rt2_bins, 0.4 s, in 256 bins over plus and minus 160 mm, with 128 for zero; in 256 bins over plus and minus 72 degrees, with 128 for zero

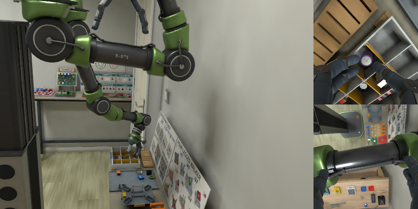R 274 -202 1619, 0 0 -100, 100 0 0, 126, tips 0 -75 146, 12 74 147, -12 74 147. L 411 403 849, 0 1 -100, -75 -66 -1, 23, tips 0 21 145, 12 -19 146, -12 -19 146. Base. Camera 235 -981 1625, 20 93 -30, 98 -18 8

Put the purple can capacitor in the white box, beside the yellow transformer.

0 128 128 128 128 128 128 0 128 128 128 128 128 128 128 128 128 129 119 139 129 127 107 202 128 128 128 128 127 129 128 127 128 128 128 128
